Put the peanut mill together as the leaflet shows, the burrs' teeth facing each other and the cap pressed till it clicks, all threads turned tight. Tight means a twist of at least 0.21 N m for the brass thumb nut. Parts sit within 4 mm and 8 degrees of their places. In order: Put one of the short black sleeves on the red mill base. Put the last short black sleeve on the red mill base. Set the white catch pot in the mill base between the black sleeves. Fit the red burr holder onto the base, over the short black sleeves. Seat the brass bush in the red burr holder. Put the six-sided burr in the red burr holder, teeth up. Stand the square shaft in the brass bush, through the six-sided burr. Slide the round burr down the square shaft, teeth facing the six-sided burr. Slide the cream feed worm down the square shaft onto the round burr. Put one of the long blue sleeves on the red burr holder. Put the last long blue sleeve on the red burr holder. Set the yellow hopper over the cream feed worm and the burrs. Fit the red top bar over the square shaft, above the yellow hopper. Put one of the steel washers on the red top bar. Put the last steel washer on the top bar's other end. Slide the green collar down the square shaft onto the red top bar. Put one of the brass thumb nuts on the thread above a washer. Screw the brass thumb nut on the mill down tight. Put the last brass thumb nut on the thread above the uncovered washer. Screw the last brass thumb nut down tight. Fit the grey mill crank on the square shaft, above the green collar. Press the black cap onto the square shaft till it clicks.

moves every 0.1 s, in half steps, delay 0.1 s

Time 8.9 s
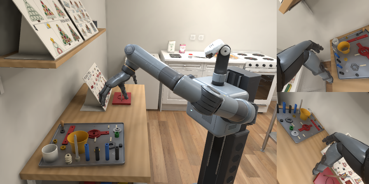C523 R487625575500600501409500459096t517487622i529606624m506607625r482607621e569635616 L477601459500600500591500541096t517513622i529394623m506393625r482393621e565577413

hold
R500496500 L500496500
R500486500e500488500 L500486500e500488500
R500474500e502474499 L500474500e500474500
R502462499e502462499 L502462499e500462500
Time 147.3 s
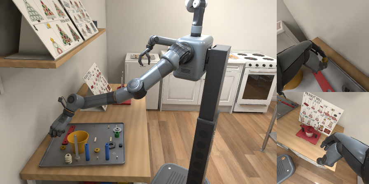C523 R520617678522594473402522497040t517518624i526575625m506575624r485575621e622578687 L392669485469593520534492594005t516468623i525437624m506455563r487458557e505603493

L541478574501546502500e550504429
L546480587503552501500
L546480589502554499500
L543480589502554499500
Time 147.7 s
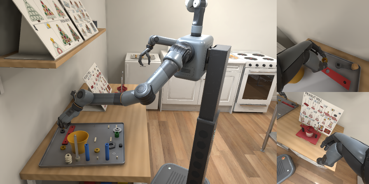C523 R521617678522594473402522497040t517518624i526575625m506575624r485575621e622578687 L401665501476593529562492578005t516468623i525437624m506455563r487458557e513603482

L544482590503554498500
L546482589503554498500e512480467
L546480589502556499500e506474471
L544480590503556501500e500476481
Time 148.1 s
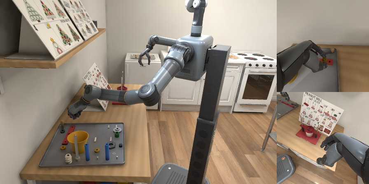C523 R520617678522594473402522497040t517518624i526575625m506575624r485575621e622578687 L411661521490593537588491547005t517468623i525437624m506455563r487458557e518601474

L544480590504554500500
L544480590503554498500
L542478591502554499500
L542480591502554499500
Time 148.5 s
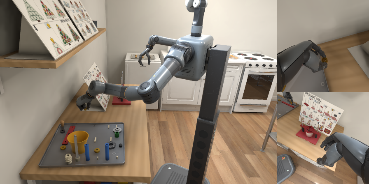C523 R521617678522594473402522497040t517518624i526575625m506575624r485575621e622578687 L422656541506592539599490508005t517468623i525437624m506455563r487458557e517596471

L542480591502554499500
L542480591502554499500
L542478591502554499500
L542478591502554499500
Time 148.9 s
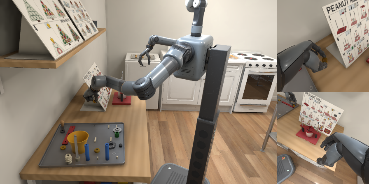C523 R521617678522594473402522497040t517518624i526575625m506575624r485575621e622578687 L432652560521592534594490468005t517468623i525437624m506455563r487458557e511592474

L542480591501552497500
L543480593501554497500
L545480592499554498500
L545480592500552500500
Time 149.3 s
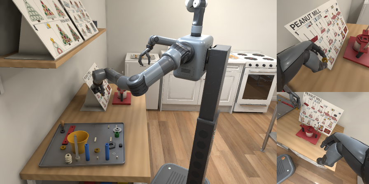C523 R520617678522594473402522497040t517518624i526575625m506575624r485575621e622578687 L442648580534591522573489433005t517468623i525437624m506455563r487458557e503592483

L545478592502552499500
L545478592501552497500
L545480592499552498500
L545480592499552498500
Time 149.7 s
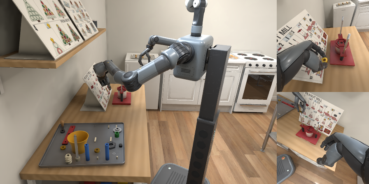C523 R521617678522594473402522497040t517518624i526575625m506575624r485575621e622578687 L452643600541591507541488410005t517468623i525437624m506455563r487458557e495593499

L548480593500552500500
L548480593500552500500
L548482593500552500500
L547490591500552500500
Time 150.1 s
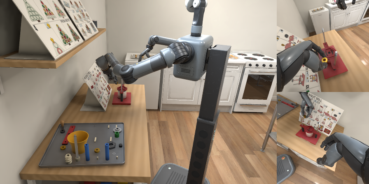C523 R520617678522594473402522497040t517518624i526575625m506575624r485575621e622578687 L463639620541591490502488401005t517468623i525437624m506455563r487458557e490591523

L543506586499550498500
L531540558500534500500
L515568528500516500500
L503568505
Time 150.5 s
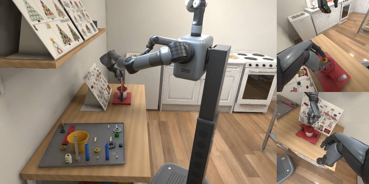C523 R521617679522594473402522497040t517518624i526575625m506575624r485575621e622578687 L471644635537590477471488405005t517468623i525437624m506455563r487458557e494585551

L499548498
L497526495
hold
hold
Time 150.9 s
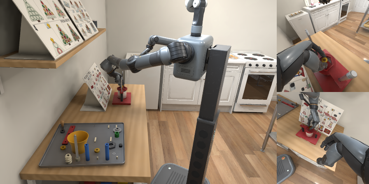C523 R520617678522594473402522497040t517518624i526575625m506575624r485575621e622578687 L471653635537590477470488405005t517468623i525437624m506455563r487458557e499586558

L498498501501500502500
hold
Lt505489497r500499499
L502502499
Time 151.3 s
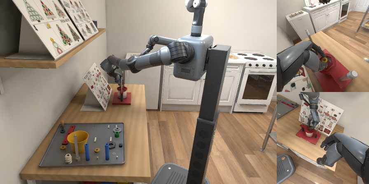C523 R521617678522594473402522497040t517518624i526575625m506575624r485575621e622578687 L471653635536590477470488405005t517468623i525437624m506455563r487458557e498586558

L502504499501500502500
L502508499502500503500
L502508499504500502500
L502508499t502489497
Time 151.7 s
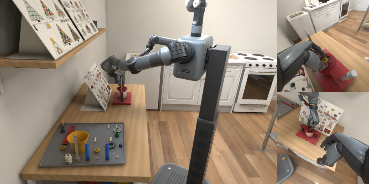C523 R521617678522594473402522497040t517518624i526575625m506575624r485575621e622578687 L471654635535591478471489405006t519468623i525437624m506455563r486457556e498587556

L500504500
L500504500
L500506500
L500506500
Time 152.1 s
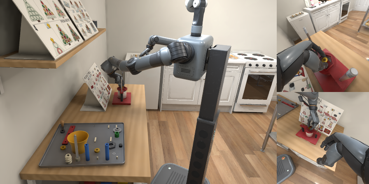C523 R521617678522594473402522497040t517518624i526575625m506575624r485575621e622578687 L471655635535591479471490405006t518468623i525437624m506455563r486457556e498588556

L502498499
L502498499
hold
hold
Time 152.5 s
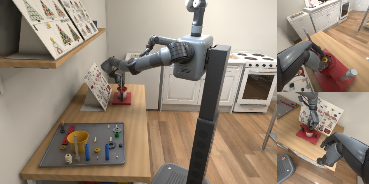C523 R520617678522594473402522497040t517518624i526575625m506575624r485575621e622578687 L471655635535591479471490405006t518468623i525437624m506455563r486457556e498588556

hold
hold
hold
L500498500t501489497
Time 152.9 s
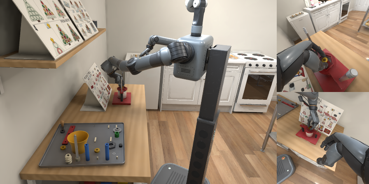C523 R521617678522594473402522497040t517518624i526575625m506575624r485575621e622578687 L471655635535591479471490405006t518468623i525437624m506455563r486457556e498588556

L500496500498500501500
L500496500496500500500
L500498500496500500500
L502502499
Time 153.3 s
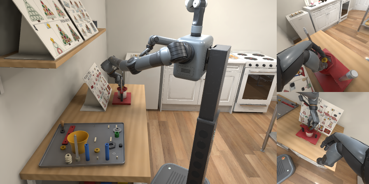C523 R520617678522594473402522497040t517518624i526575625m506575624r485575621e622578687 L471654635535591477471488405005t516468623i525437624m506455563r486457556e498588556

L502504499
L499504498
L500504500
L500508500
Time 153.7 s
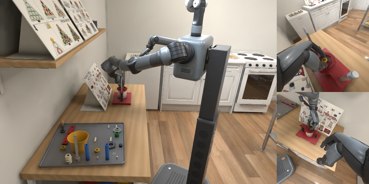C523 R521617678522594473402522497040t517518624i526575625m506575624r485575621e622578687 L471655635534591477471487405005t516468623i525437624m506455563r486457556e499587557

L500500500
hold
hold
hold
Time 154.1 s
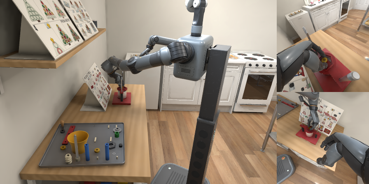C523 R521617678522594473402522497040t517518624i526575625m506575624r485575621e622578687 L471655635534591477471487405005t516468623i525438624m506455563r486457556e499587557

hold
hold
hold
L499498498
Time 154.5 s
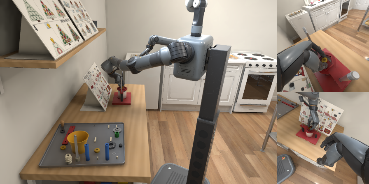C523 R521617678522594473402522497040t517518624i526575625m506575624r485575621e622578687 L471655635534591477471487405005t516468623i525438624m506455563r486457556e499587557

L499496498
L500496500502500503500t504489497
L502496499506500506500
L503498498506500506500
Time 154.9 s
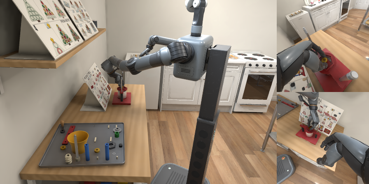C523 R520617678522594473402522497040t517518624i526575625m506575624r485575621e622578687 L471655635533592478471488405005t517468623i525438624m506455563r486457556e498588556

L502502496
L500504500
L501504502
L501504502
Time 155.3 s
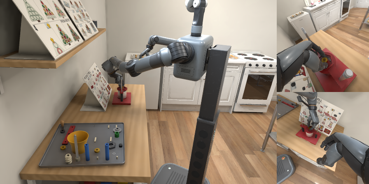C523 R520617678522594473402522497040t517518624i526575625m506575624r485575621e622578687 L472655635531593480471489405006t517468623i525438624m506455563r486457556e497590552

L500506500
L500500500
L499498498
hold
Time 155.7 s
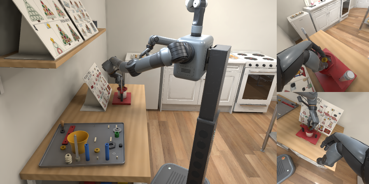C523 R521617678522594473402522497040t517518624i526575625m506575624r485575621e622578687 L472655635531593480471489405006t518468623i525437624m506455563r486457556e497590552

hold
hold
L502500499
hold
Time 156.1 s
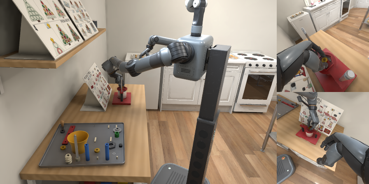C523 R521617678522594473402522497040t517518624i526575625m506575624r485575621e622578687 L471655635531593480471489405006t518468623i525437624m506455563r486457556e497590552

L500502500
L500506500
L500508500
hold
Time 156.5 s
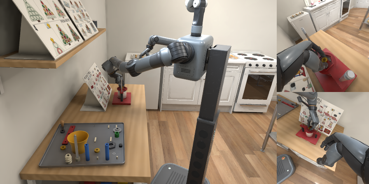C523 R521617678522594473402522497040t517518624i526575625m506575624r485575621e622578687 L472655635531593480471489405006t518468623i525437624m506455563r486457556e498590552

hold
Lt501489497
L499502498
L502502499
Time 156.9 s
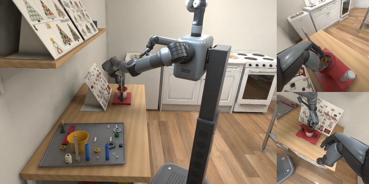C523 R521617678522594473402522497040t517518624i526575625m506575624r485575621e622578687 L471656635531593480471489405006t518468623i525437624m506455563r486457556e498590553

hold
L501500497
hold
L499502498
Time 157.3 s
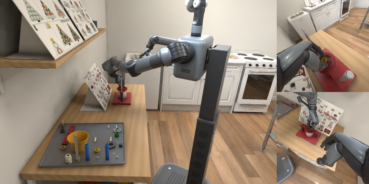C523 R521617678522594473402522497040t517518624i526575625m506575624r485575621e622578687 L472655635531593480471489405005t517468623i525438624m506455563r486457556e497590552

L496500500
L497502499
L500504500
L500504500
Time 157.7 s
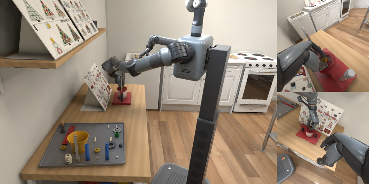C523 R521617678522594473402522497040t517518624i526575625m506575624r485575621e622578687 L471655635531593480471489405005t517468623i525437624m506455563r486457556e498590553

L500506500
hold
L500504500
L499502503
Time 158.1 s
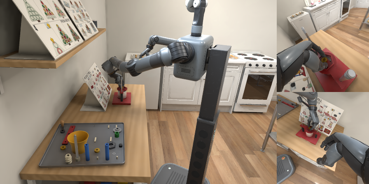C523 R521617678522594473402522497040t517518624i526575625m506575624r485575621e622578687 L471656635531593480471489405005t517468623i525437624m506455563r486457556e498590553

hold
L501500502
L504500502
L506502501
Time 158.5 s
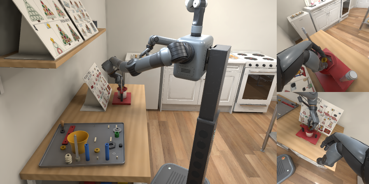C523 R521617678522594473402522497040t517518624i526575625m506575624r485575621e622578687 L471655635531593480471489405005t517468623i525438624m506455563r486457556e498590553

L503502501
L500504500
L500506500
L499508498
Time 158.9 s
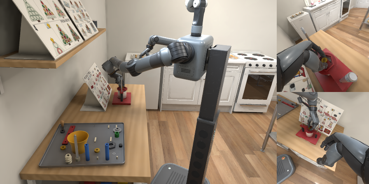C523 R521617678522594473402522497040t517518624i526575625m506575624r485575621e622578687 L472656636531593480471489405006t516469623i525438624m506455563r486457556e498590553

hold
L497510499500500500500
hold
L499508498502500499500
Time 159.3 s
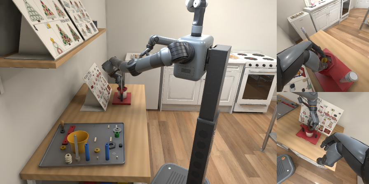C523 R521617678522594473402522497040t517518624i526575625m506575624r485575621e622578687 L472656636531593481471490405006t517469623i525438624m506455563r486457556e498590554

hold
hold
L500506500
L502504499
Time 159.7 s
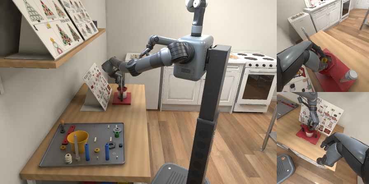C523 R521617678522594473402522497040t517518624i526575625m506575624r485575621e622578687 L472656636532593481471491405006t517469623i525438624m506455563r486457556e498590554

hold
L500502500
L501500497
L502502496
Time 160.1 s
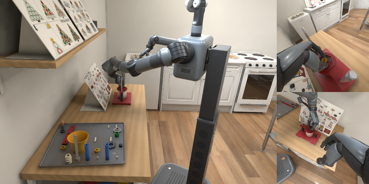C523 R521617678522594473402522497040t517518624i526575625m506575624r485575621e622578687 L472656636532593481471490405006t517469623i525438624m506455563r486457556e498590553

L499500498
L497500499
hold
L498504501t504488497
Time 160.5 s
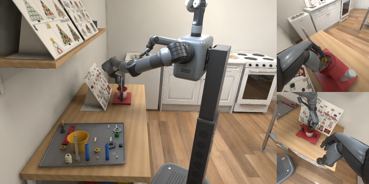C523 R521617678522594473402522497040t517518624i526575625m506575624r485575621e622578687 L471656635532593481471490405006t516469623i525438624m506455563r486457556e498590553

L498506501
L500508500
hold
L500504500
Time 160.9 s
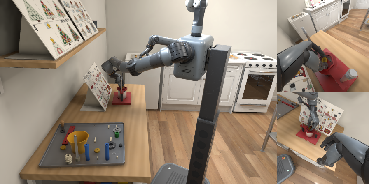C523 R521617678522594473402522497040t517518624i526575625m506575624r485575621e622578687 L471656636532593481471491405006t517469623i525438624m506455563r486457556e498590554

L499504503
hold
L504502502
L506500501
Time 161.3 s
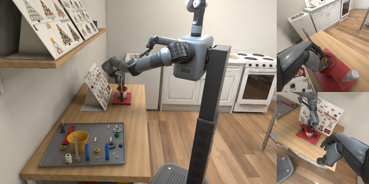C523 R521617678522594473402522497040t517518624i526575625m506575624r485575621e622578687 L471656636532593481471490405006t518470624i525439624m506455563r486457556e498590554

hold
L503498501
L502500499
L502504499
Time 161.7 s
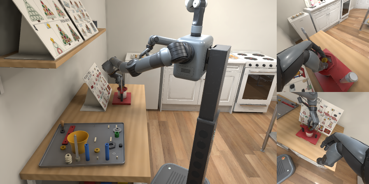C523 R520617678522594473402522497040t517518624i526575625m506575624r485575621e622578687 L472656636532593481471490405006t518469624i525438624m506455563r486457556e498590553

L502506499
L503508501
L500508500
L502506499
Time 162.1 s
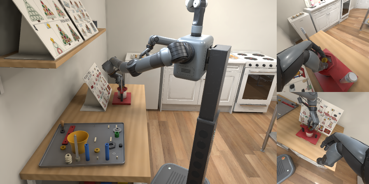C523 R521617678522594473402522497040t517518624i526575625m506575624r485575621e622578687 L472656636531593481471490405006t518470624i525439624m506455563r486457556e498590553

L502504496
hold
L502502496
L501502494
